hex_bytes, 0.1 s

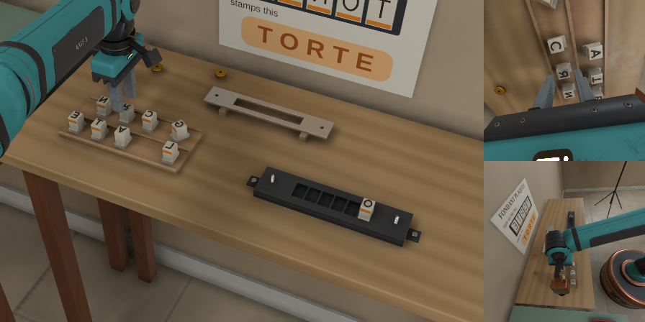R -204 835 987, 0 100 0, -39 0 -92, 35. Camera 897, 2 71 70, 100 -2 0

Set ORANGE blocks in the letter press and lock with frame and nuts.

7FF801850800800800AE4
